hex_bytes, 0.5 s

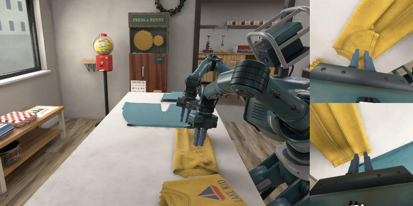R 157 419 1153, -16 99 4, -96 -17 24, 15. L 180 413 865, -14 99 -6, 91 15 38, 15. Base. Camera 1296, 0 27 96, 100 0 0

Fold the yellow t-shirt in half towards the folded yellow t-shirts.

83E8447DA8967FE834DD281A78D7DF77380F802DC6800800800
